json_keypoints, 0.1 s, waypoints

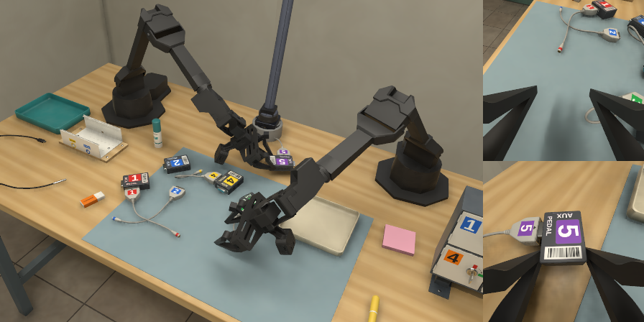R 178 68 29, -26 62 -74, 92 39 0, 49. L 506 54 54, -2 -67 -74, -100 -2 4, 66. Camera 1156 304 828, -74 -25 -62, -35 94 4
{"right": {"points": [209.8, -7.0, 117.6, 146.7, 54.3, 29.0, 210.3, 81.3, 29.3]}, "left": {"points": [508.4, 135.2, 142.9, 463.3, 53.5, 56.1, 549.0, 55.2, 52.4]}}

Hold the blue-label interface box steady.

{"right": {"points": [209.0, -3.7, 104.1, 140.4, 55.0, 15.6, 214.0, 86.2, 15.3]}, "left": {"points": [512.1, 136.2, 140.2, 468.3, 55.1, 52.3, 553.7, 56.0, 50.4]}}
